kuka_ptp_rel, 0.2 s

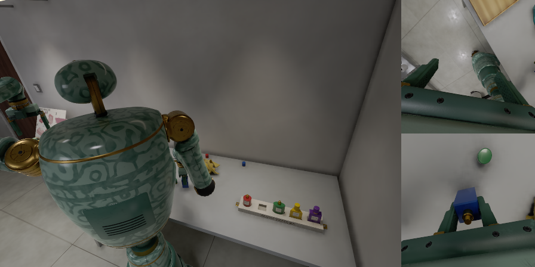R joints -8 13 -5 110 54 -121 -22, 298 -271 58, 1 1 -100, 95 -31 0, 37. L joints 130 63 -112 94 152 -125 74, 430 390 504, 0 0 -100, 0 -100 0, 110. Torso joints 478. Base. Camera -648 -137 899, 84 -23 -49, -31 -95 -8

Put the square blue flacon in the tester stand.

R: PTP_REL {A1 -5.17, A2 -2.75, A3 8.59, A4 7.74, A5 3.20, A6 -6.44, A7 9.36}
R: GRIP(26.4)
L: PTP_REL {A1 0.07, A2 -0.13, A3 -0.02, A4 -0.09, A5 0.11, A6 -0.07, A7 0.07}
